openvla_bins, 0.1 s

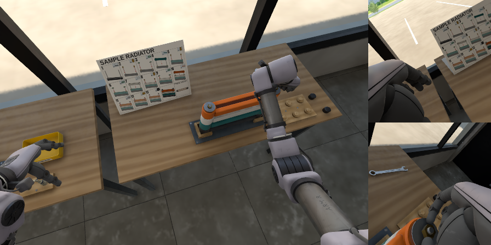R 395 -143 771, 1 45 90, 84 -49 23, 11, tips 15 28 108, 22 64 110, 5 43 74, -11 40 66, -27 38 59. L -382 123 538, 19 37 91, 30 86 -42, 96, tips 15 12 123, 26 -105 124, 5 -106 125, -16 -106 122, -40 -102 103. Base. Head -17 64. Camera 874, 0 -44 -90

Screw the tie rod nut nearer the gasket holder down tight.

128 128 129 128 110 89 28 128 128 128 128 128 128 128 128 128 128 128 128 128 128 128 128 128 128 128 128 128 255 128 128 128 128 128 128 128 128 128 128 128 128 128 128 128 128 128 128 128 128
